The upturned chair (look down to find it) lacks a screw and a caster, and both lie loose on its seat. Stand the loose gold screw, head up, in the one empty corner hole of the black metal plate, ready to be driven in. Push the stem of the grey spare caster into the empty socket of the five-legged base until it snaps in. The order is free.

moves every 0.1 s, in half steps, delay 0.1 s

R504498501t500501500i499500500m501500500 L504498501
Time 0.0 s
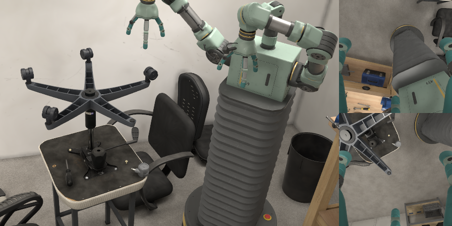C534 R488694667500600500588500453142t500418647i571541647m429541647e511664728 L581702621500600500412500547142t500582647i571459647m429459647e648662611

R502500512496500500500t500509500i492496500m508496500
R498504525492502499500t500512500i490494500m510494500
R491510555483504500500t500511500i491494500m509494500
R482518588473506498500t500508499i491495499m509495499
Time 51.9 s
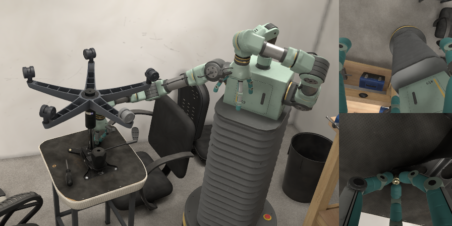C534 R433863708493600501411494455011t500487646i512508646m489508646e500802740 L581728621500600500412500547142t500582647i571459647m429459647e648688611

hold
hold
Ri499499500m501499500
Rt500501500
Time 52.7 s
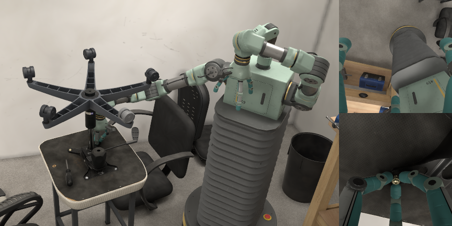C534 R433864708493600501411494455013t500486646i513508646m488508646e500802741 L581728621500600500412500547142t500582647i571459647m429459647e648688611

Ri499500500
hold
hold
Rt500499500i501501500m499501500
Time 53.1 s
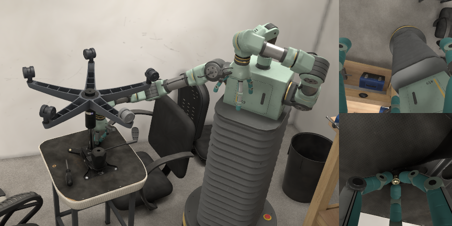C534 R433864708493600501411494455013t500486646i513508646m487508646e500802741 L581728621500600500412500547142t500582647i571459647m429459647e648688611

hold
Rt500499500
Rt500498500i501500500
Rm499500500
Ri501500500
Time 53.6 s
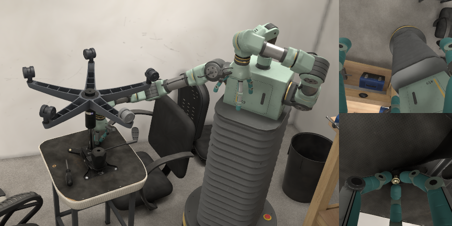C534 R433864708493600501411494455016t500484646i514509646m486509646e500802741 L581728621500600500412500547142t500582647i571459647m429459647e648688611

Rm499500500
hold
R502494501t500496500i504502500m496502500
R502490501
R504482501
R504472501
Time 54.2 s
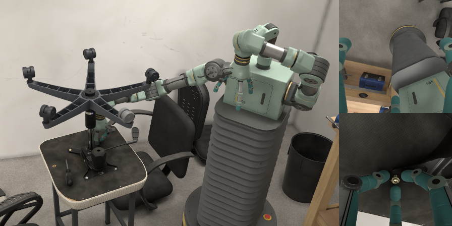C534 R433863708493600501411494455024t500480646i517510646m483510646e500802741 L581728621500600500412500547142t500582647i571459647m429459647e648688611

R507464505499500502500t500495500i504502500m496502500
R520456519495500507500t500487500i511506500m489506500
R536450534490500509500t500479500i518510500m482510500e530504577
R554446552486500514500t500478500i520512500m480512500e552518601
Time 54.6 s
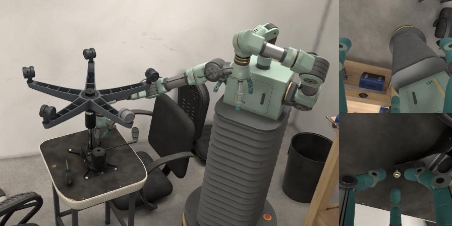C534 R435858709491600500411492455040t500471646i524514646m476514646e500801744 L581728621500600500412500547142t500582647i571459647m429459647e648688611

R565444563481500516500e569526607
R571440570481500516500e580526608
R570438571483500517500e581522597
R561444563486500514500e571516576
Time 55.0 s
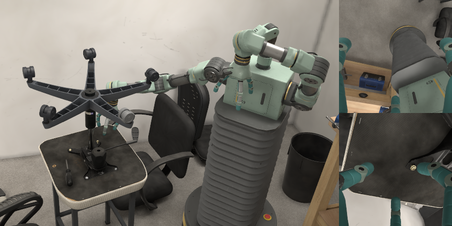C534 R446848720481597488413478457079t500453646i541524646m459524646e514805766 L581728621500600500412500547142t500582647i571459647m429459647e648688611

R547456549489500511500m499500500e556512553
R529470531
hold
hold
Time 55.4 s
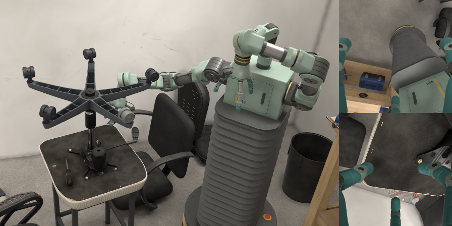C534 R452842726476596483414472458079t500453646i541524646m459524646e521807773 L581728621500600500412500547142t500582647i571459647m429459647e648688611

hold
hold
hold
hold
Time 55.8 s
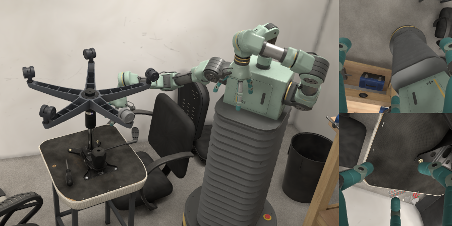C534 R452842726477596484414472458079t500453646i541524646m459524646e521806773 L581728621500600500412500547142t500582647i571459647m429459647e648688611

hold
hold
hold
hold
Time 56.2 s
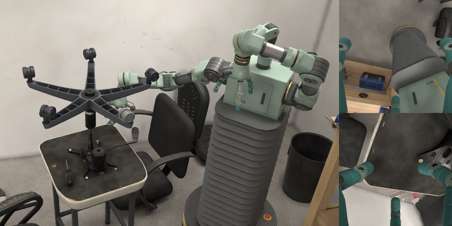C534 R452842727477596484414472458079t500453646i541524646m459524646e521806773 L581728621500600500412500547142t500582647i571459647m429459647e648688611

hold
hold
hold
hold
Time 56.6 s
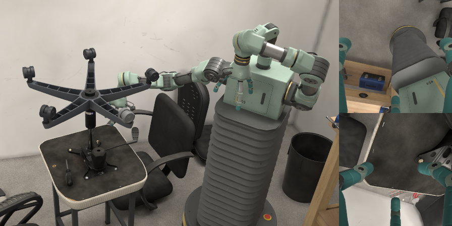C534 R452842727477596484414472458079t500453646i541524646m459524646e521806773 L581728621500600500412500547142t500582647i571459647m429459647e648688611

done
